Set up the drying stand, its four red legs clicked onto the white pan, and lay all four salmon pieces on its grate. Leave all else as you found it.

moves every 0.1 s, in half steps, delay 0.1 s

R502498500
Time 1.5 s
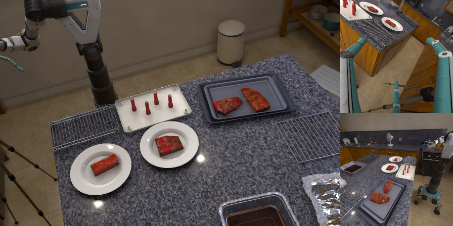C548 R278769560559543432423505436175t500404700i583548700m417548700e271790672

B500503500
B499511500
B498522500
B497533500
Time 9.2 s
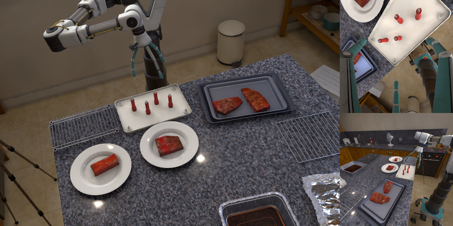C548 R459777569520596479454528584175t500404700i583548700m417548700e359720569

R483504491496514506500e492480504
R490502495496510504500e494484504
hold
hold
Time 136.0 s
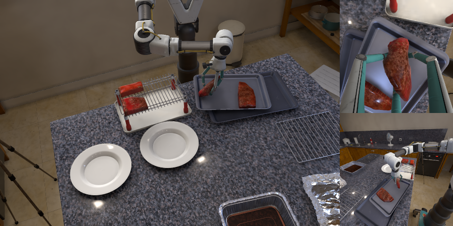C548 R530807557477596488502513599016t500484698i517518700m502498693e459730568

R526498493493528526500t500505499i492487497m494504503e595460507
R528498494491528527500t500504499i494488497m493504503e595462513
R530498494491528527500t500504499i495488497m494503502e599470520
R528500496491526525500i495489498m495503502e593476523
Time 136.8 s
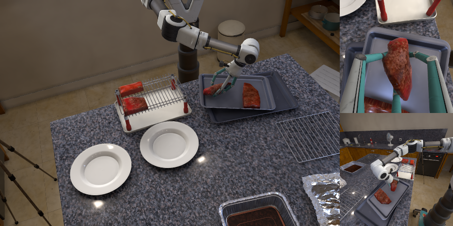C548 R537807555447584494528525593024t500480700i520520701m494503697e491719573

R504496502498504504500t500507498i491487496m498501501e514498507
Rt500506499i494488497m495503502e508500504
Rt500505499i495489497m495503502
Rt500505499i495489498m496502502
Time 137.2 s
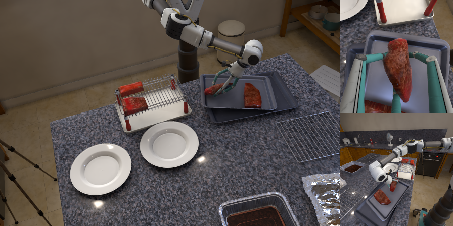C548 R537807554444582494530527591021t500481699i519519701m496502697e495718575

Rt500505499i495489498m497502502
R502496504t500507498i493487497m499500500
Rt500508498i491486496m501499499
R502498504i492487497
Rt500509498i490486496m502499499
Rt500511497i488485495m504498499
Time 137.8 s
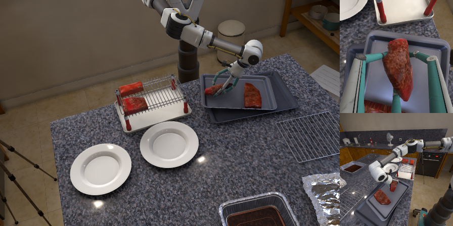C548 R537807555444582494530527591026t500479700i521520701m493504698e495718575

hold
Ri489485496m502499500
Rt500508498i491486496m499501500
R502496502506500498500t500511497i486484495m503499499
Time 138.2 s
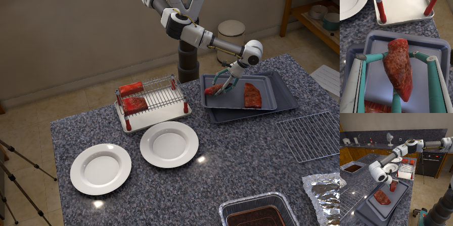C548 R537807555444582494530527591022t500480699i520520701m496502697e495718575

R502498498514502495500t500517495i479480492m510494495
R500500492522502491500t500519494i477478490m513493494
R499502490527504488500
R499502488529504486500t500515495i481480491
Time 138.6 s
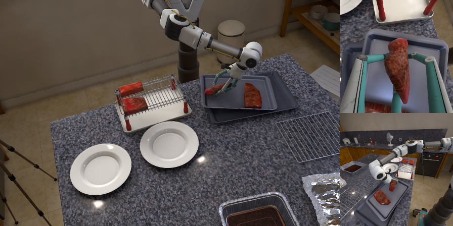C548 R537808554448585504532515594014t500487697i512516699m507496692e493720574

R499502488531504484500
R497502490529504484500m502499500
R498502492527504486500t500513496
R500500492522502491500
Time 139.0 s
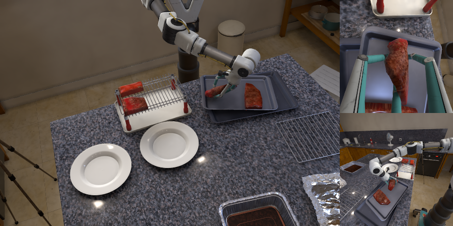C548 R537809553456587521535495594013t500488697i510516699m507496692e490724573

R500500496516502493500i484481492m502499499
R502502498510500495500t500513496
R500504500
R500506502502500500500m502499499
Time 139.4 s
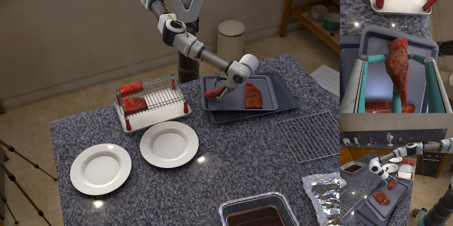C548 R537810552459587528535487593012t500489697i510516699m507496692e490726573

R502508502t500513496
R502506502
hold
R500502504i485481492m503499499
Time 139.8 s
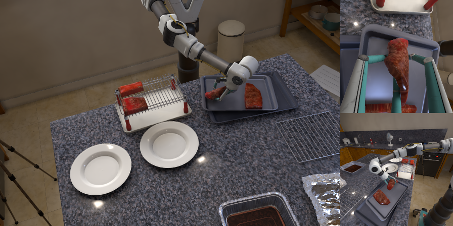C548 R537811552459587528535487593011t500490697i508515698m508496691e491727574

Rt500512497
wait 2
Ri486481493m502498500
Rt500510498i488482494m501499501
Ri488483494m500500501
Rt500508498i490484495m498501502
Rt500505499i493486496m495502503
Rt500503500i496487497m492504504
Rt500502501i497488498m491504505
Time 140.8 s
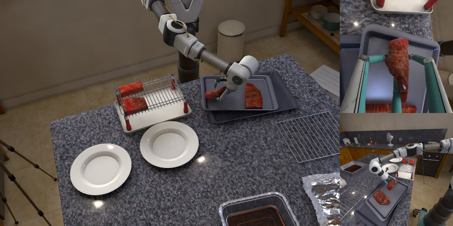C548 R537811552459587528535487593012t500491697i511517700m507497693e491727574

Rt500501501i498488498m490505505
Rt500500501i498488498m489505505
hold
Ri497489498
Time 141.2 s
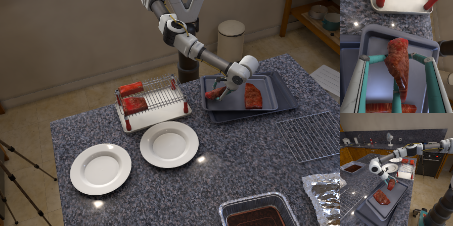C548 R537811552459587528535487593011t500490698i514517701m497502698e491727574

R500504504t500500501m498501501
Ri496489498
Ri496489498m499501501
hold
Rt500500501i496489498m499501501
Ri496489497
hold
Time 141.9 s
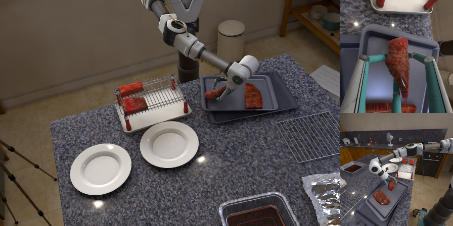C548 R537811552459587528535487593014t500489699i516518702m496503699e491727574

hold
Rm498500500
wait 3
Rt500501500i493488497m500499500
Ri493487497m501500500
Rt500502500i492487497m501499500
Rt500504500i490485496m503498499
Rt500505499i488485495m504497498
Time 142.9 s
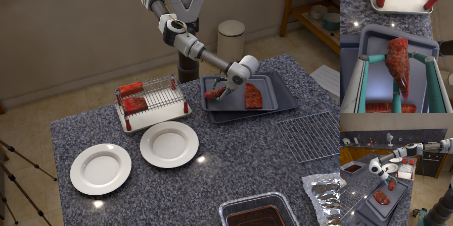C548 R537811552459587528535487593014t500489698i517518702m496502699e491727574

Rt500502500i493487496m500500499
Ri495488497m498501501
Rt500500501i496489497
Rt500502500i494488497
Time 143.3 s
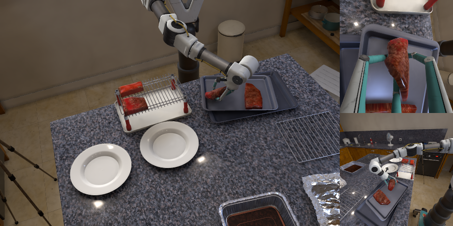C548 R537811552459587528535487593012t500489698i515517701m496502698e491727574

Rm501500499
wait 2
Rt500505499i489485495m504498498
Rt500506499i487484494m505497498
Rt500507499m505497498
Rt500506499i490486495m503498499
Rt500504500i492487496m501499500
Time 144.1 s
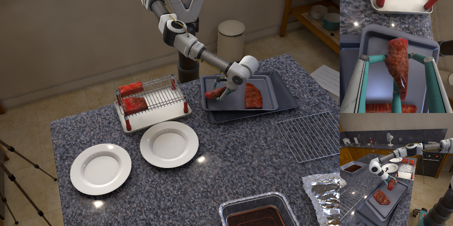C548 R537811552459587528535487593008t500491698i513516700m499501697e491727574

Rt500502500i494488497m499500501
Rt500501500i495489497m498501501
R500506504t500501501i496489498m498501501
R500508502t500500501i497490498m497501501
R500510502502510500500
R500510500502524500500
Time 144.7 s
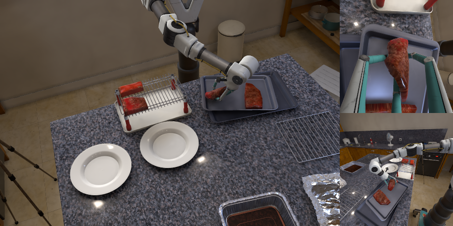C548 R537811552459587528536487593011t500490698i515517701m497502698e491727574

R498510498500534500500
R498510498500538500500t500501501i493488497m501499500
R498508498500540500500i492487496m501499499
R498508498502542500500
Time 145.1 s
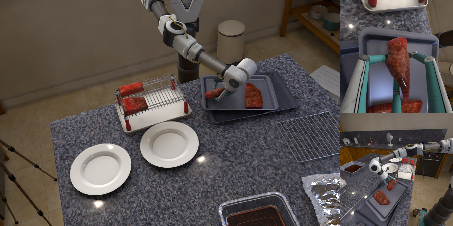C548 R538811552464587534550487585011t500491697i516517701m497503698e490729574

R498508498500542500500i493489497m499500500
R496508498500542500500t500497502i495491497m497501501
R496508498500538500500
R496508498500536500500
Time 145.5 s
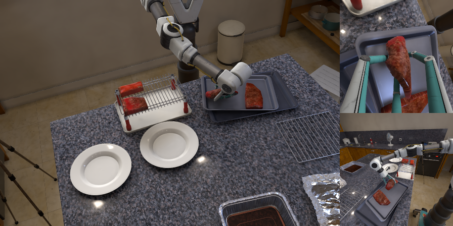C548 R538812551475587543572487568011t500493697i519515702m497503698e485731573

R498508500500526500500t500498502i490490497m499499501
Rt500500501i486489495m503497499
Rt500500501i486489495
Rt500499501i488490496m501498499
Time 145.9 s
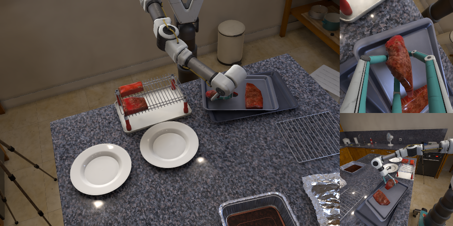C548 R538812551482587546580486558010t500494697i519514702m497504698e482732572

Rt500497502i491491497m499498500
Ri492492497m498499500
Rt500496502m498499501
Ri492492497
Rm498499501
hold
Ri492492497m497500501
Rt500496502
hold
Ri493492497
hold
Ri492492497
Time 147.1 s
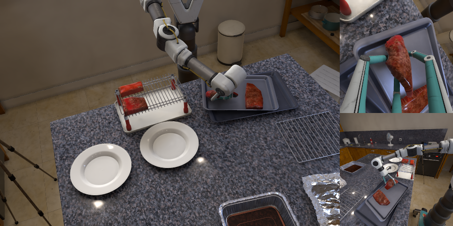C548 R538812551482587546581486558011t500493697i519514702m497503698e482732572

Rt500498502i490491496m499499500
Rt500499502i488490496m500498500
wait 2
Rt500497501i490491496m499499500
Rt500497502i491492497
Ri492492497m498499501
Rt500497502
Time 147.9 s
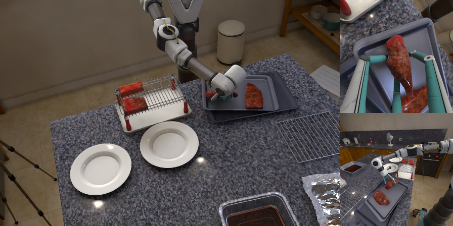C548 R538812551482587546581486558010t500493697i519514702m497503698e482732572

Rt500496502i492492497
Rm497500501
hold
Ri492492497
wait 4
Ri493493497
hold
hold
hold
Ri490491497m498500501
Rt500497502
Rm498499500
hold
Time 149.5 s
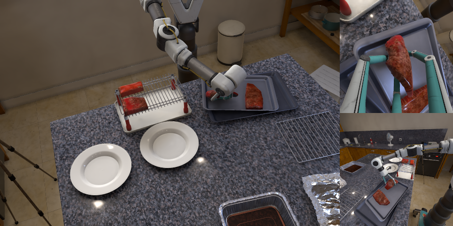C548 R538812551482587546581486558011t500493697i520515702m497503698e482732572

Rm498500501
Ri491492497m498500501
hold
hold
hold
hold
Rt500496502m497500501
hold
hold
Rt500497502m498500501
hold
Ri490491496
hold
hold
Ri491492497
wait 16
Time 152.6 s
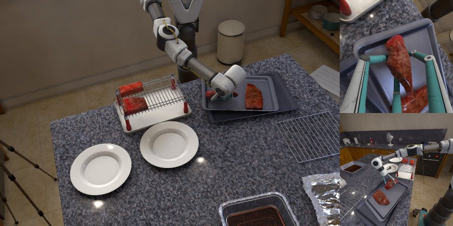C548 R538812551482587546581486558011t500493697i520515702m497503698e482732572

hold
hold
hold
hold
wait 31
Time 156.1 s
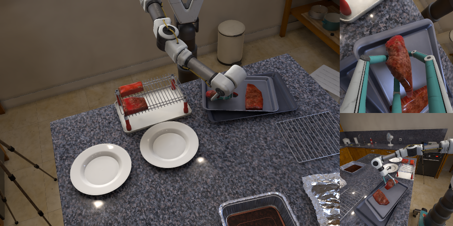C548 R538812551482587546581486558011t500493697i520515702m497503698e482732572

hold
hold
hold
hold
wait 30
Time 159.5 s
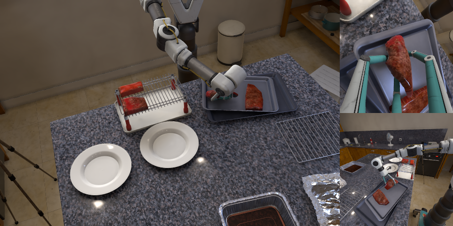C548 R538812551482587546581486558011t500493697i520515702m497503698e482732572

hold
hold
hold
hold
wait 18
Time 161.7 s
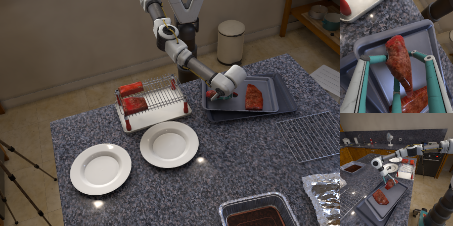C548 R538812551482587546581486558011t500493697i520515702m497503698e482732572

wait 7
R498512504
R498516504
R498520504
R500522502
R506520502498496502500t500497502i490490496m498498500
R512518501494490500500t500498502i488489496m500497500
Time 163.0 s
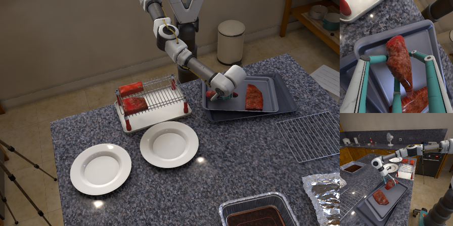C548 R538812551482587546581486558011t500494696i519515702m498504698e483732572

R516518501490486501500t500499502i486488495m502496499
R520518499490484501500t500502501i484487494m504495498
R522518497490482501500t500501501i486488494m503496498
R526518497490482501500t500499502i489490496m500497500
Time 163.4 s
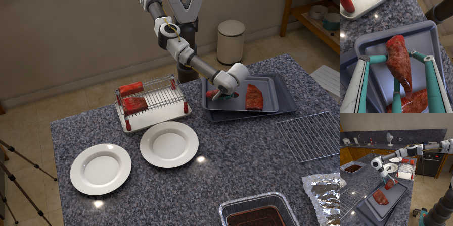C548 R539812551478588541577489563008t500494696i517514702m499503697e485731573

R524516499488482501500t500498502i491490496m499498500
R522516499488482499500i491491496
R520516499490482499500t500498503m498498501
R520516497490484501500t500500502i489489496m500497500
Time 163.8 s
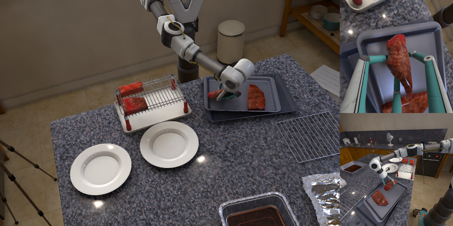C548 R542812550473591533569494572009t500493696i517514702m499503697e489729574

R516516499492488500500t500502501i486488494m503496499
Rt500502501i487488495m502496499
Rt500500501i493491497m498500501
Rt500498501i496493498m495502502
